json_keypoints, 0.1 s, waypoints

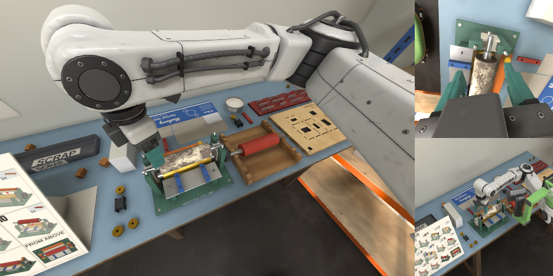R 744 208 196, 0 0 -100, 94 33 0, 63. Base. Head -25 50. Camera 512 162 478, 58 -27 -76, -43 -91 0
{"arm": {"points": [744.2, 207.7, 315.9, 705.1, 194.2, 195.8, 783.6, 221.8, 196.0]}, "base": [0.0, 0.0, 0.000], "head": [-0.439, 0.870]}

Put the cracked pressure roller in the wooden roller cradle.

{"arm": {"points": [746.0, 151.2, 295.4, 705.0, 148.9, 175.3, 788.1, 153.0, 175.6]}, "base": [-0.2, 0.1, 0.000], "head": [-0.434, 0.871]}
